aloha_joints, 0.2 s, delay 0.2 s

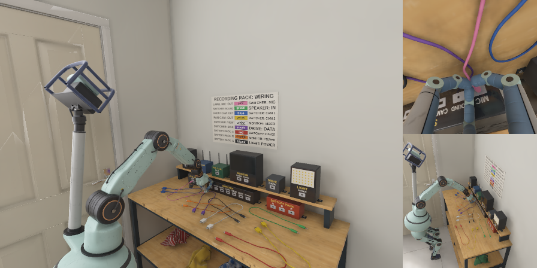R joints -4 37 86 -9 18 -24, 665 43 24, 50 0 -87, 70 59 40, 2, tips 0 -5 133, 13 3 132, -8 3 132. Torso joints 233. Base. Camera -336 -857 628, 72 67 -15, 68 -73 -5
[-0.077, 0.641, 1.503, -0.161, 0.314, -0.413, 0.01, 0.000, -0.005, 0.133, 0.013, 0.003, 0.132, -0.008, 0.003, 0.132, 0.233, 0.000, 0.000, 0.000]

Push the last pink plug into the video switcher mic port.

[-0.076, 0.660, 1.464, -0.153, 0.330, -0.421, 0.00, 0.000, 0.001, 0.130, 0.005, 0.004, 0.129, -0.004, 0.002, 0.129, 0.233, 0.000, 0.000, 0.000]
